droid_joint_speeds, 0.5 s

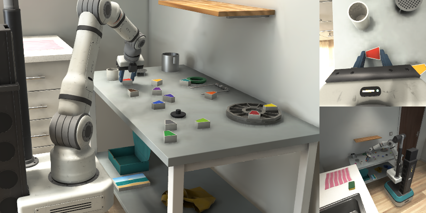R joints -47 21 98 30 43 117, 415 491 29, 0 50 -87, 100 1 0, 43. Torso joints 239. Base. Camera -192 -1280 498, 38 87 -31, 92 -40 1

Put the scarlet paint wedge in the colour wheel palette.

[0.03, -0.07, -0.06, -0.06, 0.12, 0.08, 0.66, 0.000, 0.000, 0.000, 0.000]
